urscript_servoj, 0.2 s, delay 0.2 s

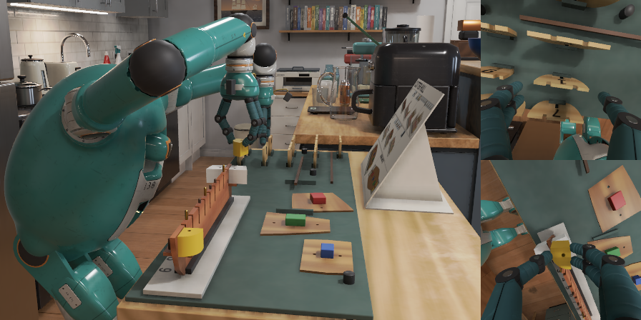R joints 126 75 -66 120 117 -99 96, 401 -164 163, 0 1 -100, 95 -33 0, 25, tips 0 -21 145, 12 21 147, -12 21 146. L joints 101 81 -49 125 -74 101 -13, 407 222 97, 0 -1 -100, 11 -99 1, 115, tips 0 67 146, 12 -65 146, -12 -65 147. Torso joints 380. Base. Camera 597 -1305 384, -16 96 -23, 99 17 0
servoj([2.2056, 1.3089, -1.1539, 2.0867, 2.0388, -1.7363, 1.6751]) # right
rq_move(204) # right
set_thumb([0.000, -0.021, 0.145]) # right
set_index([0.012, 0.021, 0.147]) # right
set_middle([-0.012, 0.021, 0.146]) # right
servoj([1.7589, 1.4085, -0.8534, 2.1823, -1.2832, 1.7715, -0.2201]) # left
rq_move(23) # left
set_thumb([0.000, 0.067, 0.146]) # left
set_index([0.012, -0.065, 0.146]) # left
set_middle([-0.012, -0.065, 0.147]) # left
set_torso([0.380])
set_base([0.000, 0.000, 0.0000])

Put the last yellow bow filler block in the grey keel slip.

servoj([2.1225, 1.5681, -1.0898, 2.1249, 2.0627, -1.7940, 1.3894]) # right
rq_move(234) # right
set_thumb([0.000, -0.013, 0.142]) # right
set_index([0.012, 0.013, 0.145]) # right
set_middle([-0.012, 0.016, 0.145]) # right
set_index([0.012, -0.065, 0.147]) # left
